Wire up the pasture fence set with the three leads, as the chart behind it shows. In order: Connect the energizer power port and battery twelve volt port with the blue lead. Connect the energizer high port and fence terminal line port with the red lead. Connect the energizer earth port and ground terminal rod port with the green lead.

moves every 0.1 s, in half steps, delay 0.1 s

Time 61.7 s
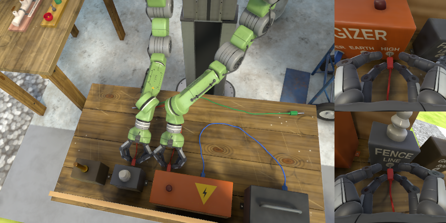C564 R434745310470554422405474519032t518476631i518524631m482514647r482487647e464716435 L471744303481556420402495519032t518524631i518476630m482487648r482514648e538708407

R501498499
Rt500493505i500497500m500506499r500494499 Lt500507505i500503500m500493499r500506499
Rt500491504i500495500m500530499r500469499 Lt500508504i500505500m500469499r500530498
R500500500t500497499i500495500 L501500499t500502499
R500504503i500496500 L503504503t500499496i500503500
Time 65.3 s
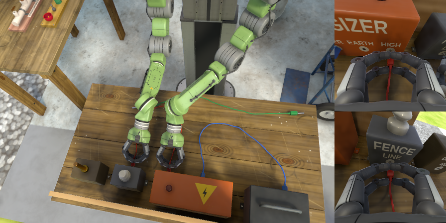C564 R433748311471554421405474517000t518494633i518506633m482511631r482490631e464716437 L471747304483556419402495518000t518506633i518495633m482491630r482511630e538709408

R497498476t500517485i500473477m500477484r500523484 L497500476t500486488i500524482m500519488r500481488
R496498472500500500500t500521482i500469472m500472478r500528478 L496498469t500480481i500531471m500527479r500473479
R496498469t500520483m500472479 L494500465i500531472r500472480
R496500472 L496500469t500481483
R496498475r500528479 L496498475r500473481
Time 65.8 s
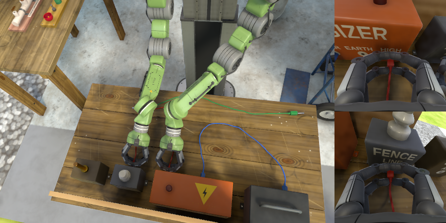C564 R433748307471555421405474517000t518495632i518505632m482511629r482490629e463716431 L470747300483556419402495517000t518504631i518495632m482490629r482511629e535707404

Lm500528480
Li500530473
hold
hold
R498498485 L496500486
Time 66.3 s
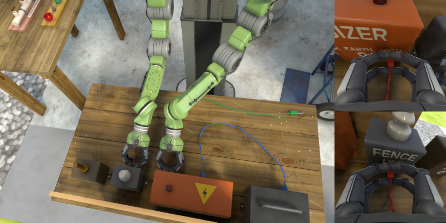C564 R433748307471555421405474517000t518494632i518505632m482511629r482490629e463716430 L470747300483557420402495518000t518505631i518495632m482491629r482511629e535707403

R500498494 L498498496
R502498504 L500498506
R503498511 L502498513r500472479
R503498511m500472478 L503500511m500528478
hold
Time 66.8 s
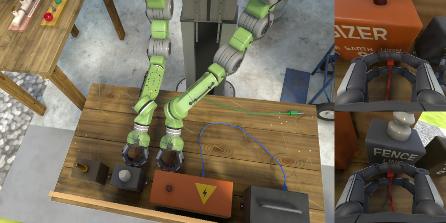C564 R433748307472554421405474516000t518494632i518505632m482511631r482491631e464716433 L470747301482556419402495518000t518505631i518495632m482491631r482510631e537708405

hold
hold
L502496504 B500500500
Lm500528476
hold
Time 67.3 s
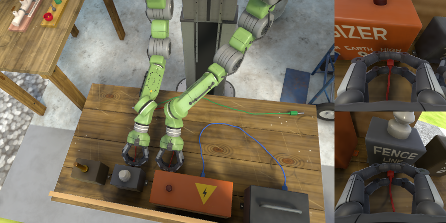C564 R433748308472554421405474516000t518494632i518505632m482510631r482492631e464716434 L470747301483556419402495517000t518505631i518495632m482491631r482510631e537708406

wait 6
Rt500517485i500473476m500476480r500524480 Lt500484486i500527477m500525480r500476480
Rt500504493i500489489m500489491r500510491 Lt500497493i500510489m500511490r500489490
Rt500489498i500511497m500507498r500491498 Lt500512499i500489497m500493498r500507498
Rt500482501i500519499m500514500r500484500 Lt500518501i500480500m500485500r500514500
Ri500519502m500516501r500483501 Lt500516502i500481502m500483501r500516501
Rm500510502r500490502 Lm500489502r500510502
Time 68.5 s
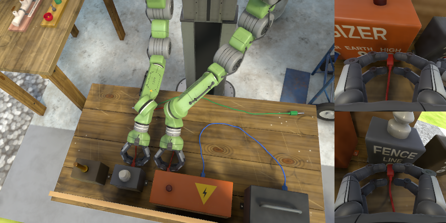C564 R433748308472554421405474517019t518481631i518516630m482518630r482482630e464716434 L470747301483556419402495518019t518519630i518484630m482482630r482518630e537708406

Rt500497500 Lm500496501r500503501
L501500499
Rt500500499 Lm500501500
Rr500501500
R503490508 L503488508
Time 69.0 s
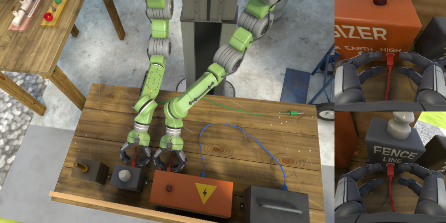C564 R433748308472554421405474516032t518476631i518523631m482524631r482476631e464716434 L470747301483556419402495517032t518524630i518476631m482476631r482524631e537708406

R505474515 L505474518
R508458524 L507460528
R512446532 L509444535
R509450538 L509448538
R505468537 L508468536
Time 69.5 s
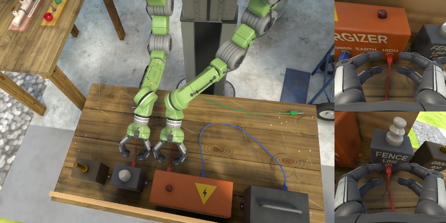C564 R435738314472554421405474516032t518476631i518523631m482524631r482476631e465715438 L472737307482556419402495518032t518524630i518476631m482476631r482524631e539707409

R501486525 L504486528
R501496511 L502494513
hold
L503500500
hold
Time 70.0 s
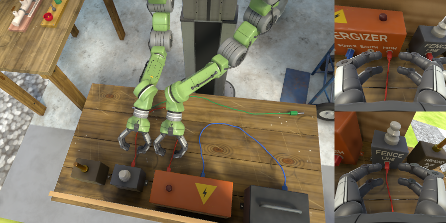C564 R435736318472554421405474516032t518476631i518523631m482524631r482476631e465715443 L472734312483556419402495518032t518524630i518476631m482476631r482524631e541707413

B496500500
B484500500
R503496506500500500500 B472500500
L502492513 B469500500
B479500500
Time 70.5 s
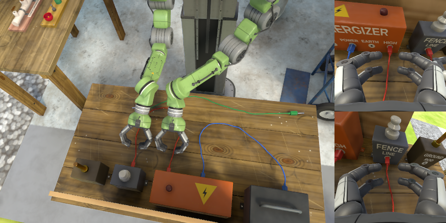C564 R436736325472555421405474516032t518476631i518523631m482524631r482476631e467715449 L474735319483556419402495517032t518524630i518476631m482476631r482524631e543708419

hold
hold
hold
hold
hold
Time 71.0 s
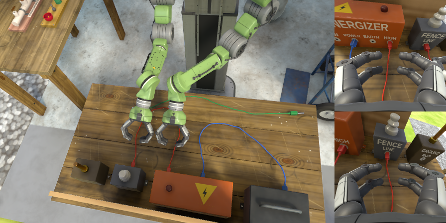C564 R437736328472555421405474516032t518476631i518523631m482524631r482476631e467715454 L474735322483556419402495517032t518524630i518476631m482476631r482524631e543707424

hold
hold
hold
hold
hold
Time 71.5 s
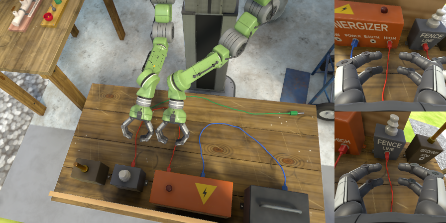C564 R437735330472554421405474516032t518476631i518523631m482524631r482476631e467715454 L474734324483556419402495518032t518524630i518476631m482476631r482524631e543708424

B496500500
L502496504 B485500500
B473500500
B469500500
B477500500
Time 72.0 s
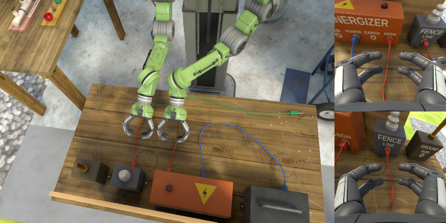C564 R438736336472555421405474516032t518476631i518523631m482524631r482476631e468715460 L475735330483556419402495517032t518524630i518476631m482476631r482524631e545708430

hold
hold
hold
hold
hold
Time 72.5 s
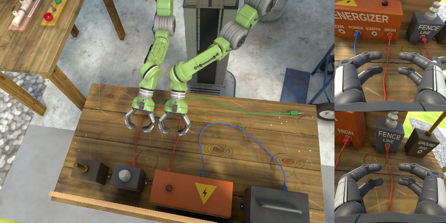C564 R439736340472555421405474516032t518476631i518523631m482524631r482476631e469715465 L476735333483556419402495517032t518524630i518476631m482476631r482524631e545707435

hold
hold
hold
hold
hold
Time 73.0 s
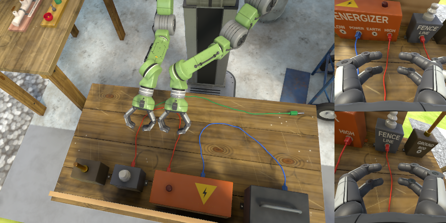C564 R439735342472554421405474516032t518476631i518523631m482524631r482476631e469715466 L476734335483556419402495518032t518524630i518476631m482476631r482524631e545707436

hold
L503496506
R503496511499504499500 L515496511500496500500
R504496514499510499500 L529498510500492500500
R502500518499520499500 L553500513501484501500
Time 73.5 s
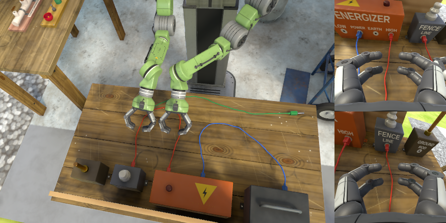C564 R439736342470554421405475519032t518476631i518523631m482524631r482476631e469715466 L478734335484556419401495516032t518524630i518476631m482476631r482524631e546708436

R501502523498530496500 L577500516501476501500
R501500525497536494500 L593500519504470501500
R501498528495538493500 L600502523504468501500
R502498531495538493500 L602500525503466500500
R502500531497538494500 L602500525503466500500
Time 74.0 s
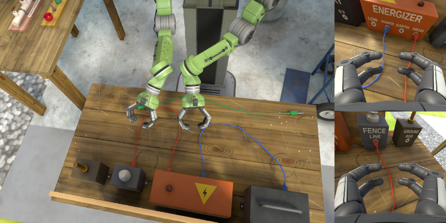C564 R438736348451554432414481546032t518476631i518523631m482524631r482476631e470715467 L501735340503558419401493492032t518524630i518476631m482476631r482524631e554709442

R501502528497538494500 L603500523504466501500
R500500527497538494500 L604502522504466501500
R500500527497538494500 L602500522503466500500
R501500528498538493500 L602502522504466498500
R500500527497540492500 L602502522504466498500
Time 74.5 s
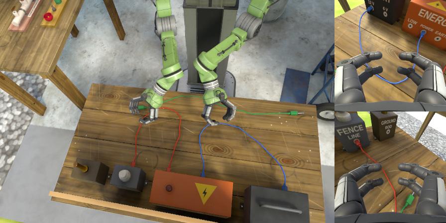C564 R438736357433555451435487575032t518476631i518523631m482524631r482476631e471715464 L529735346526561425408493462032t518524630i518476631m482476631r482524631e563710449

R500504527497538494500 L600502523503464500500
R500504524497538494500 L599504522504464501500
R498504523498538493500 L596506522504464501500
R498504523498538493500 L595506521504462498500
R498506523497538494500 L595506521504462498500
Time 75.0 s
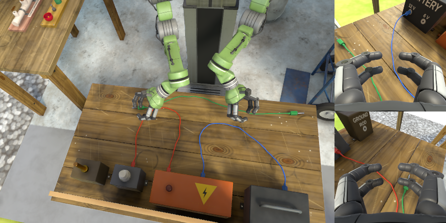C564 R437738364423559475465493593032t518476631i518523631m482524631r482476631e473713455 L557737352547564440425494434032t518524630i518476631m482476631r482524631e567709454

R498506523495538493500 L596506519504462501500
R498504523497538492500 L596506519504462501500
R497504524498538493500 L595506521506462500500
R497506524498538493500 L595506521506462500500
R498504523495538493500 L594506518504462501500
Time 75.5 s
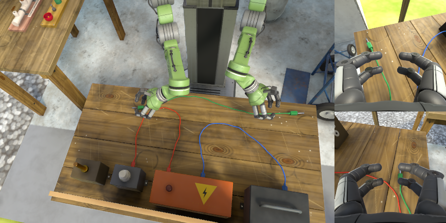C564 R437739371423563501499498600032t518476631i518523631m482524631r482476631e474710446 L583739357564567462452497413032t518524630i518476631m482476631r482524631e567708454

R498504523495538493500 L594504518503462500500
R496506523498536493500 L590506519504464498500
R495504520497534494500 L582504517503468500500
R499502516498524496500 L562502512503476500500
R499500510500516497500 L537502509503486500500
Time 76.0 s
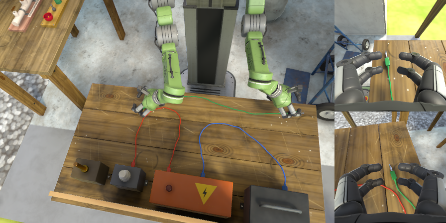C564 R436741377431568523532500595032t518476631i518523631m482524631r482476631e473705439 L607741362571569486482499402032t518524630i518476631m482476631r482524631e567708448

R499500507 L519500506
L504498504500498500500
L500498503
hold
Lm500507503r500493503
hold
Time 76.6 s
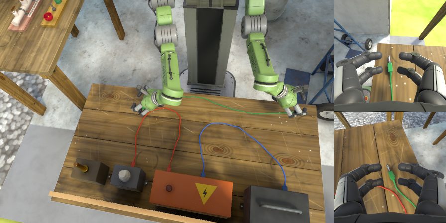C564 R436741378432569527537500593032t518476631i518523631m482524631r482476631e473703438 L610741363572569490486500401032t518524630i518476631m482476631r482524631e567708446

Lm500507503r500493503
L499498501m500503503r500497503
Lm500500504r500500504
Lm500498504r500502504
Lm500497504r500503504
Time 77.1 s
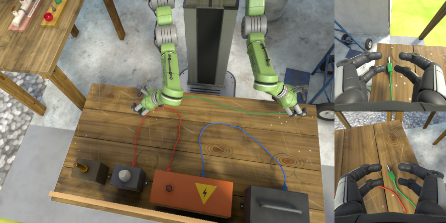C564 R436741378432569527537500593032t518476631i518523631m482524631r482476631e473703438 L610741363572569490486500401032t518524630i518476631m482481638r482519639e567708446

Lm500496504r500504504
Lm500496504r500504504
Lm500495504r500505504
Lm500495503r500505503
Lm500495503r500505503
Lm500496502r500504502
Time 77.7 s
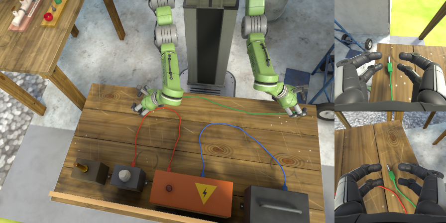C564 R436741378432569527537500593032t518476631i518523631m482524631r482476631e473703438 L610741363572569490486500401032t518524630i518476631m482474644r482526645e567708446

Lm500497502
hold
hold
hold
L497498503
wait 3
Rm500493503r500507503
hold
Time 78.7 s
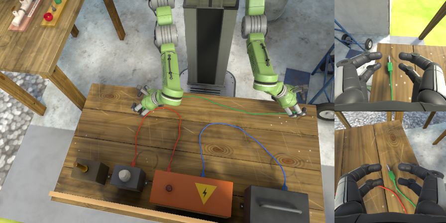C564 R436741378432569527537500593032t518476631i518523631m482524631r482476631e473703438 L610741363572569490486500401032t518524630i518476631m482470647r482529646e567708446

Rm500493503r500507503
Rm500496504r500503504
Rm500499504r500500504
Rm500502504r500498504
Rm500504504r500496504
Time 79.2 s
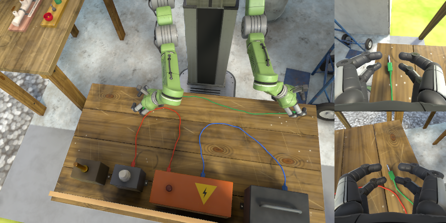C564 R436741378432569527537500593032t518476631i518523631m482517638r482483637e473703438 L610741363572569490486500401032t518524630i518476631m482470647r482529646e567708446

Rm500505504r500496504
Rm500505504r500495504
Rm500505504r500495504
Rm500505504r500495504
Rm500505503r500495503
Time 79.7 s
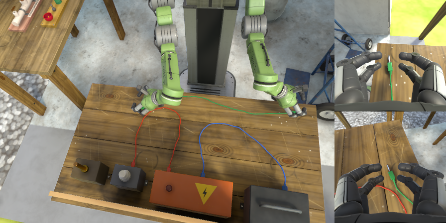C564 R436741378432569527537500593032t518476631i518523631m482525644r482475644e473703438 L610741363572569490486500401032t518524630i518476631m482470647r482529646e567708446

Rr500496502
Rm500502501
hold
R499500504
hold
hold
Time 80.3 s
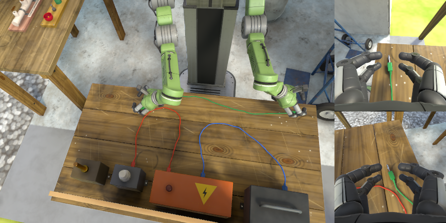C564 R436741378432569527537500593031t518476631i518523631m482529647r482471646e473703438 L610741363572569490486500401032t518524630i518476631m482470647r482529646e567708446

hold
R500502503500496500500 L500504503
R499504504500490500500 L499510501
R499510507499480499500 L497518503
R498516509499472499500 L497526503
R496518510500468500500 L497530503
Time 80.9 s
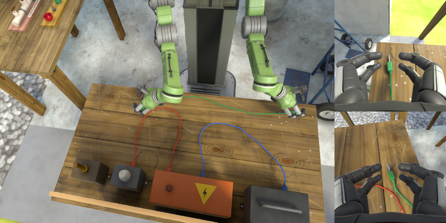C564 R436743378431569521529500596032t518476631i518523631m482529647r482471646e473706442 L610743363572569490486500401032t518524630i518476631m482470647r482529646e567709446

R496518510500468500500 L494532503
R498522509500472500500 L494530503
R497524506499478501500 L499522501
R497528503499488501500 L499516501
R499528504500496500500 L500512503
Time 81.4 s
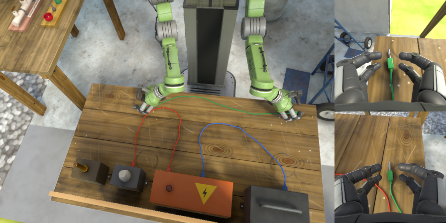C564 R435748379428569502502500600032t518476631i518523631m482529647r482471646e472713454 L609751363572569490486500401032t518524630i518476631m482470647r482529646e567711447

R500522503500498500500 L500506503
R499514501 L500502500
hold
R500500503 L500500503
hold
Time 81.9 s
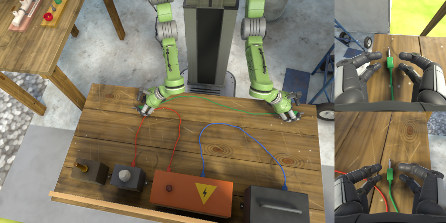C564 R435754379427569500500500600032t518476631i518523631m482529647r482471646e472715456 L609753363572569490486500401032t518524630i518476631m482470647r482529646e567711447

hold
Lm500508500r500491501
Lm500511500r500490501
Lm500511500r500489500
Lm500512499r500488499
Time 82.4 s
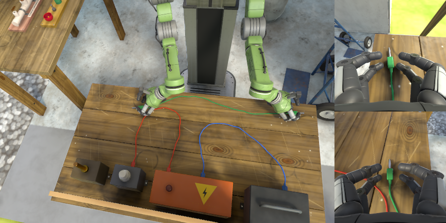C564 R435754380427569500500500600032t518476631i518523631m482529647r482471646e472715456 L609754363572569490486500401032t518524631i518476631m482478647r482521647e567711447

Lm500512498r500488498
Lm500513498r500487498
Lm500513497r500487497
Lm500513496r500487496
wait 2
Rm500491502r500509502
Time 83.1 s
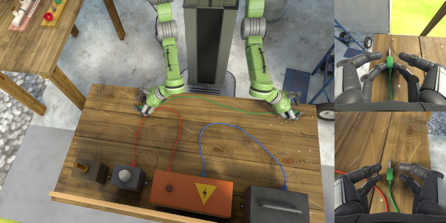C564 R435754380427569500500500600032t518476631i518523631m482529647r482471646e472715456 L609753363572569490486500401032t518524630i518476631m482486648r482513648e567711447

Rm500489501r500511501
Rm500488500r500512500
Rm500486498r500514498
Rm500486497r500514497
Rm500488497r500512497
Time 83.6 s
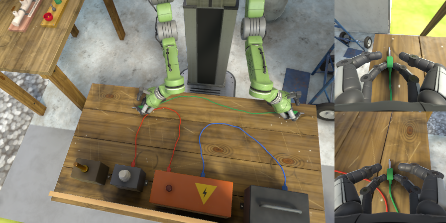C564 R435754380427569500500500600032t518476631i518523631m482515647r482485647e472715456 L609753363572569490486500401032t518524630i518476631m482486648r482513648e567711447

Rm500485495r500515495
Rm500484494
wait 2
R500486500500498500500r500515494 L499486501500502500500
R500472500501496501500 L497470500500504500500
R496460499504492504500 L486456495499512499500
R491454495506486505500 L470450492499520499500
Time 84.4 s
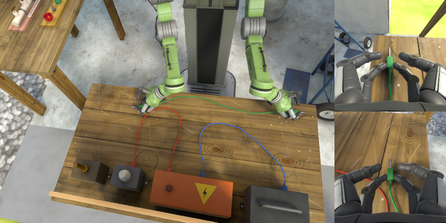C564 R435751379427568499499500600032t518476631i518523631m482513647r482486647e472715456 L609750363572569489484500401032t518524630i518476631m482486648r482513648e567711447

R485460484507480507500 L447458484500528500500
R479470476510476509500 L428472475500534500500
R473480470512472511500 L416482470500536500500
R472486469512470511500 L413484468500536500500
R472488469512470511500 L415486469500538500500
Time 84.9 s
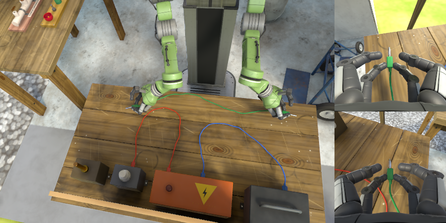C564 R430742374423563490479490597032t518476631i518523631m482513647r482486647e472713456 L593741357566569470459500409032t518524630i518476631m482486648r482513648e567709451

R473488470512468511500 L415486469500538500500
R473488470512468511500 L415488469500538500500
R473488470512470511500 L415486469500538503500e495494493
R472486469512470511500 L415486469500538503500e494494492
R472486469512468511500 L415488469500538500500e491498489
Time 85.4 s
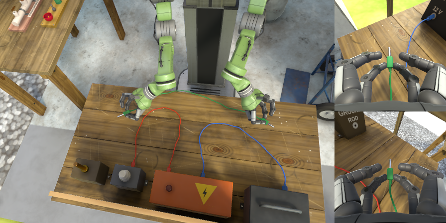C564 R422738364422558476455475586032t518476631i518523631m482513647r482486647e470713456 L569738348552569449430501429032t518524630i518476631m482486648r482513648e565708449

R472490469511468512500 L413490468500538500500e489500485
R472492469511470512500 L410490465499538501500e488498481
R470496465512470511500 L408496465499538501500
R468500463512470511500 L406502464500538503500
R466506464512468511500 L406504461500536503500
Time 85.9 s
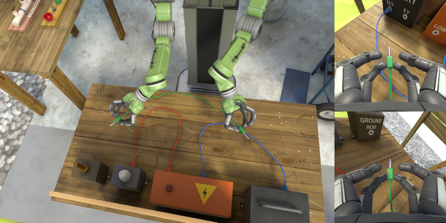C564 R414736354426554460436460566032t518476631i518523631m482513647r482486647e469714455 L544735338532568434410501457032t518524630i518476631m482486648r482513648e562708445

R466508464512468511500 L403506461499536501500
R466508464512470511500 L403506461499536501500
R466508464512470511500 L403506461501538501500
R465506461512468511500 L403506461501538501500
R465508461513468509500 L403506461499536501500
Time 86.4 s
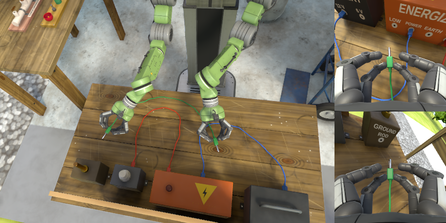C564 R405738343434552446426447540032t518476631i518523631m482513647r482486648e465713451 L516737327508569428401501490032t518524630i518476631m482486648r482513648e554707435

R468510461512472508500 L409508461499534501500
R472514459509476508500 L419512459500532503500
R478518459506482505500 L438518455500524503500
R484522461504490504500 L459522455500514503500
R494518471501496501500 L481520464499508501500
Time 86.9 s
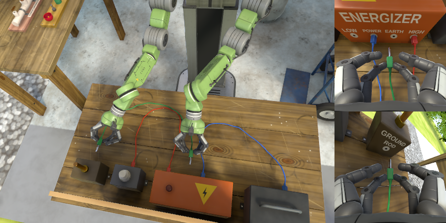C564 R396742331444553437423438516032t518476631i518523631m482513647r482486648e459711443 L492741315487569429402501518032t518524630i518476631m482486648r482513648e545703423

R500512482 L495514476
R503504494 L504506490
hold
hold
R501496501
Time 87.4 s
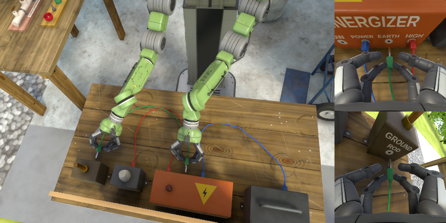C564 R395746326444553436423437514032t518476631i518523631m482513647r482486647e458710438 L489744310484569429402501522032t518524630i518476631m482486648r482513648e543702418

hold
hold
hold
hold
hold
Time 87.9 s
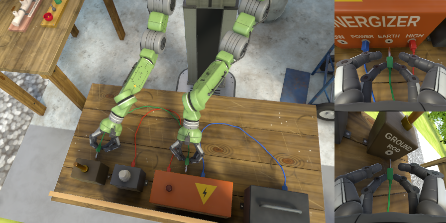C564 R395746326445553436423437514032t518476631i518523631m482513647r482486647e458710438 L489744309484569429402500522032t518524630i518476631m482486648r482513648e543702418

hold
hold
R504496501
hold
L504498501
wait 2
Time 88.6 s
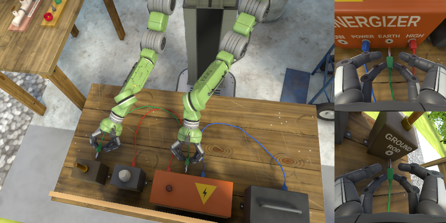C564 R395745326445553436423437514032t518476631i518523631m482513647r482486647e458710438 L489744309484569429402500522032t518524630i518476631m482486648r482513648e543702418

R501498501 L501498501
R500498492 L500498492
R499498480 L498496482
R499498475 L497498473
R499500475 L497498473
R500498479 L499498480
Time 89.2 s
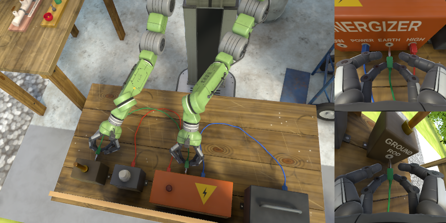C564 R395745322444553436423437514032t518476631i518523631m482513647r482486647e457708434 L489744306484569429402501522032t518524630i518476631m482486648r482513648e541701415

R501496487 L501498487
R501496496 L503498494
hold
hold
hold
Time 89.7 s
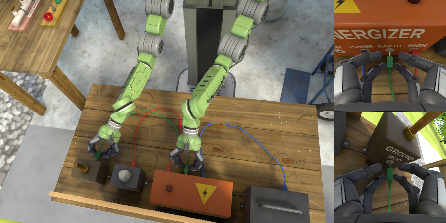C564 R394745318444553436423437514032t518476631i518523631m482513647r482486647e456707431 L488744302484569429402500522032t518524630i518476631m482486648r482513648e540699412

R500498500493494502500 L501498499492500503500
R500498497486488504500 L500500497483500504500
R501498496483486504500 L500500497479500505500
R500496494483486504500 L500500494479500505500
hold
